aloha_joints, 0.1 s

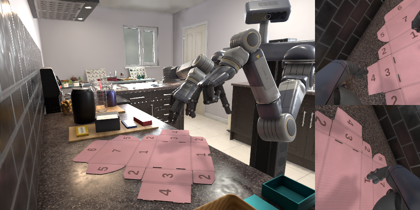R joints 12 90 -78 92 53 -92 46, 520 1 126, 9 -28 -96, 91 40 -3, 96, tips 15 -12 123, 24 105 124, 6 106 125, -10 40 66, -21 39 60. L joints 15 63 -17 96 22 -116 -6, 551 204 194, 5 16 -98, -95 31 0, 96, tips 15 12 123, 24 -105 124, 6 -106 125, -10 -40 67, -21 -39 60. Torso joints 570. Base. Camera 974 643 350, -47 -86 -22, -88 48 -2
[0.263, 1.103, -0.304, 1.669, 0.381, -2.025, -0.104, 1.00, 0.015, 0.012, 0.123, 0.024, -0.105, 0.124, 0.006, -0.106, 0.125, -0.010, -0.040, 0.067, -0.021, -0.039, 0.060, 0.217, 1.562, -1.369, 1.612, 0.917, -1.600, 0.797, 1.00, 0.015, -0.012, 0.123, 0.024, 0.105, 0.124, 0.006, 0.106, 0.125, -0.010, 0.040, 0.066, -0.021, 0.039, 0.060, 0.570, 0.000, 0.000, 0.000]

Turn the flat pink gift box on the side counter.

[0.264, 1.090, -0.306, 1.675, 0.379, -2.019, -0.104, 1.00, 0.015, 0.012, 0.123, 0.023, -0.106, 0.124, 0.006, -0.106, 0.125, -0.010, -0.040, 0.066, -0.021, -0.039, 0.059, 0.263, 1.581, -1.433, 1.590, 1.004, -1.588, 0.901, 1.00, 0.015, -0.012, 0.123, 0.023, 0.106, 0.124, 0.006, 0.106, 0.125, -0.010, 0.040, 0.066, -0.021, 0.040, 0.060, 0.574, 0.000, 0.000, 0.000]
